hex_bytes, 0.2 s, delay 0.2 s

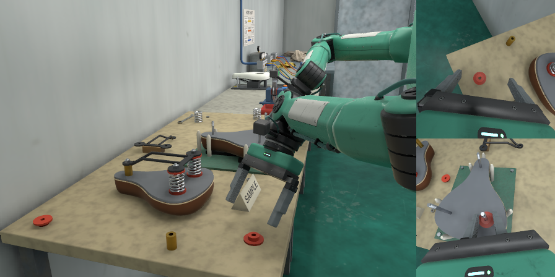R 175 322 1102, -64 77 0, 0 0 100, 32. L 75 348 628, -46 83 -33, -60 0 80, 110. Base. Camera 414, -1 31 95, 100 3 0

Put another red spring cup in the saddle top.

800800800800800800B4680E7D981280F8027E8000800800800
